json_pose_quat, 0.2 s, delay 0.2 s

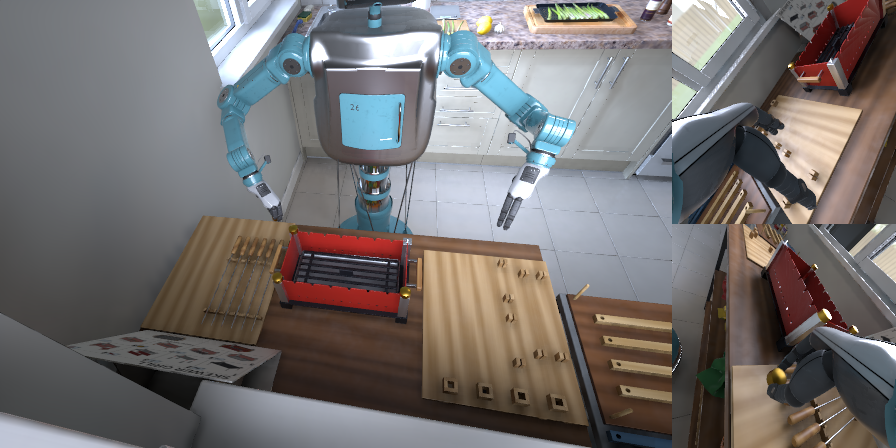R 362 -302 91, 0 -1 -100, 67 74 -1, 12, tips 15 27 124, 16 63 125, 6 44 66. L 382 401 218, 0 0 -100, -91 42 0, 96, tips 15 13 123, 21 -104 125, 4 -106 125. Base. Camera 1058 88 921, -63 -16 -76, -16 98 -8
{"right": {"position": [0.362, -0.302, 0.091], "rotation": [0.002, 0.357, 0.934, -0.004], "gripper": 0.012, "thumb": [0.015, 0.027, 0.124], "index": [0.016, 0.063, 0.125], "middle": [0.006, 0.044, 0.066]}, "left": {"position": [0.382, 0.401, 0.218], "rotation": [0.001, -0.539, 0.842, 0.000], "gripper": 0.096, "thumb": [0.015, 0.013, 0.123], "index": [0.021, -0.104, 0.125], "middle": [0.004, -0.106, 0.125]}, "base": [0.000, 0.000, 0.000]}

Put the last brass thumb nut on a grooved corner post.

{"right": {"position": [0.369, -0.273, 0.180], "rotation": [0.003, 0.285, 0.959, -0.002], "gripper": 0.000, "thumb": [0.016, 0.036, 0.121], "index": [0.017, 0.053, 0.122], "middle": [0.006, 0.044, 0.063]}, "left": {"index": [0.022, -0.106, 0.124]}}
